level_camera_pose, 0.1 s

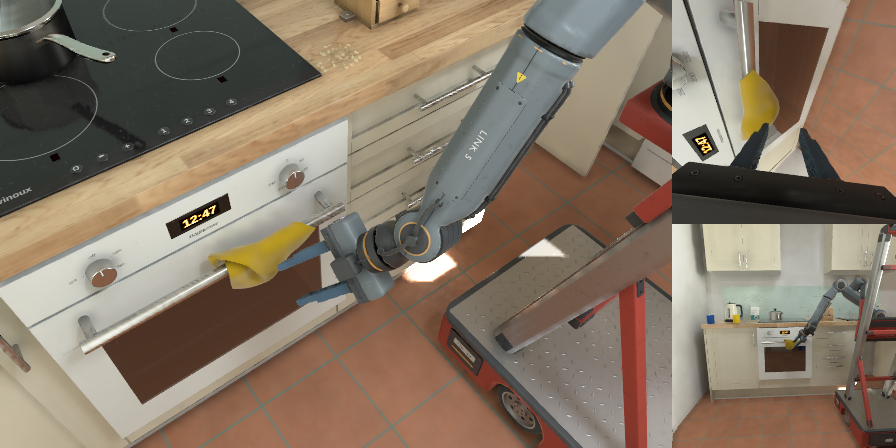R -72 804 535, -71 68 15, 46 62 -63, 56. Camera 1515, -1 77 63, 100 1 0
R482701384429568515546562437056

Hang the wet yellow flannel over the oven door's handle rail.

R486706377434575509550553431066
